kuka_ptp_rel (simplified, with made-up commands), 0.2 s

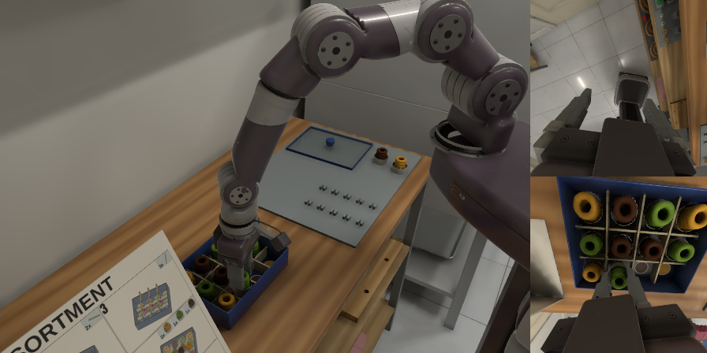R joints 12 48 34 74 0 23 31, 472 -279 63, 0 0 -100, -68 -73 0, 30. L joints 7 26 5 114 0 35 -7, 426 231 267, 0 0 -100, 0 -100 0, 94. Torso joints 808. Base. Camera 682 311 727, -34 -76 -56, -91 40 0

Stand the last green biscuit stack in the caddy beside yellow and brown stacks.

R: PTP_REL {A1 -0.02, A2 2.16, A3 0.07, A4 -1.44, A5 0.00, A6 -0.80, A7 0.01}
R: GRIP(24.3)
